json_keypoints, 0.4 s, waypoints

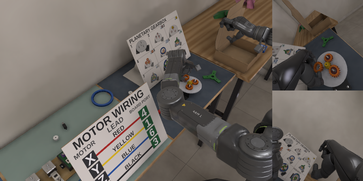R 521 -204 342, 72 15 -67, 63 27 73, 29, tips 16 16 107, 16 77 108, 6 44 74, -10 40 66, -21 39 59. L 579 -76 79, -1 -1 -100, -34 94 0, 21, tips 16 -22 107, 17 -70 108, 6 -45 62, -10 -42 56, -22 -42 51. Base. Camera -77 657 958, 59 -38 -72, -54 -84 0
{"right": {"points": [434.1, -222.5, 423.2, 505.4, -210.8, 324.3, 536.1, -197.5, 360.1], "thumb": [16.0, 16.3, 107.0], "index": [16.3, 77.2, 108.1], "middle": [6.0, 43.5, 73.9], "ring": [-9.8, 40.0, 66.0], "little": [-21.4, 39.4, 59.2]}, "left": {"points": [579.6, -75.3, 198.8, 571.7, -56.6, 78.7, 585.6, -95.3, 78.8], "thumb": [16.3, -21.7, 106.9], "index": [16.7, -70.4, 108.1], "middle": [6.1, -45.2, 62.4], "ring": [-9.8, -42.5, 55.8], "little": [-22.1, -42.1, 51.0]}, "base": [0.0, 0.0, 0.000]}

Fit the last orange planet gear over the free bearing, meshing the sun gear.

{"right": {"points": [434.4, -222.1, 423.1, 505.4, -210.5, 323.9, 536.6, -197.0, 360.3], "thumb": [15.8, 16.5, 106.9], "index": [16.2, 77.3, 108.1], "middle": [6.0, 43.4, 73.8], "little": [-21.2, 39.4, 58.9]}, "left": {"points": [579.6, -76.5, 188.3, 574.2, -65.1, 68.3, 582.9, -89.2, 68.4], "thumb": [16.7, -29.5, 104.4], "index": [17.9, -61.2, 104.7], "middle": [6.1, -44.5, 63.1], "ring": [-9.9, -41.9, 56.4], "little": [-21.5, -41.2, 51.7]}, "base": [-0.1, 0.3, 0.000]}
